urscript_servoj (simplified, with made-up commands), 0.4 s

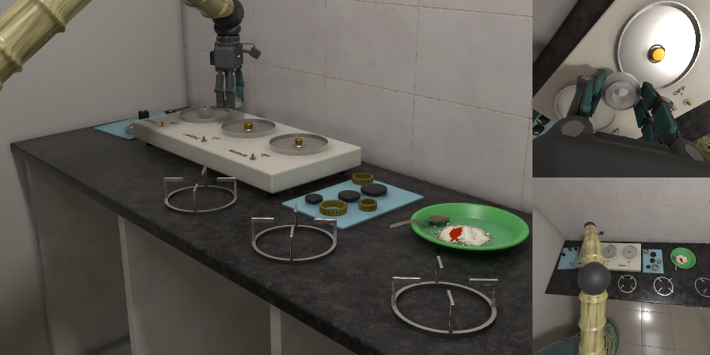R joints 132 13 20 73 -26 -65 82, 907 -213 141, 0 1 -100, -92 -40 0, 57. Torso joints 535. Base. Camera -443 -1576 597, 69 64 -34, 67 -74 -2
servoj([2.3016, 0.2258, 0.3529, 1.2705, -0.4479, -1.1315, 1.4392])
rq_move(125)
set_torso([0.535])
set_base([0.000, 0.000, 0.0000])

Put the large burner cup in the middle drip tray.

servoj([2.3055, 0.3238, 0.3142, 1.2679, -0.4981, -1.1378, 1.3506])
rq_move(142)
set_base([0.000, 0.000, -0.0002])
